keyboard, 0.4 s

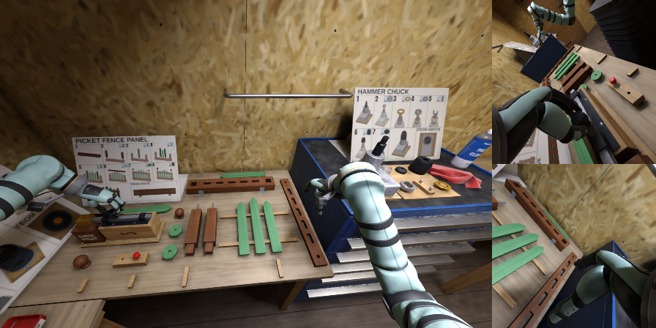R 230 426 357, 0 100 0, -16 0 99, 81, tips 13 -10 103, 18 89 104, 3 90 105. L -438 475 339, 0 100 1, -99 0 -14, 21, tips 12 -21 104, 20 -54 106, 5 -54 105. Base. Camera 614, 1 61 79, 100 -2 0

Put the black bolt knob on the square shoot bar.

L> k1 q16 j1 z3 thumb 0 16 4 index 2 -13 3 middle 0 -9 3
